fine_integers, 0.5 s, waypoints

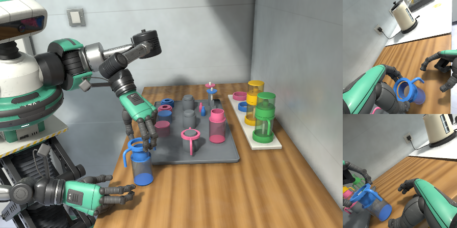R 549 23 47, -2 94 -34, 100 3 0, 74, tips 15 2 124, 24 91 125, 6 92 125, -10 40 66, -21 39 60. L 539 116 129, 0 0 -100, -100 6 -1, 56, tips 15 -11 125, 24 -82 125, 6 -82 125, -10 -43 56, -22 -42 51. Base. Camera 1083 -321 516, -63 66 -41, 74 67 -5
54865,2274,4665,-14366,-14768,-10129,7393,1506,231,12422,2393,9087,12531,599,9161,12547,-958,4005,6578,-2108,3885,5976,53865,11570,12888,-21499,22880,-79,5593,1475,-1082,12459,2396,-8198,12528,634,-8151,12534,-993,-4323,5560,-2171,-4151,5102,0,0,0

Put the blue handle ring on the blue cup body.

54862,2281,4658,-14366,-14768,-10126,7391,1531,261,12423,2388,9074,12524,595,9127,12547,-964,4006,6552,-2096,3864,5991,53914,11568,11947,-21505,22873,-81,4137,1583,-3038,12250,2282,-7054,12434,636,-7183,12321,-1025,-4267,5560,-2122,-4110,5173,1,-2,1
